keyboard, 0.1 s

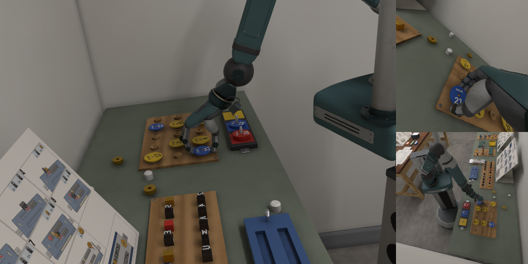R -45 484 921, 0 100 0, -99 0 15, 43, tips 15 17 124, 21 76 125, 4 76 125. Base. Camera 508, -5 42 90, 99 11 0

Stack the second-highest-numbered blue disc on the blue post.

> r11 x15 index 0 -1 0 middle 0 -1 1
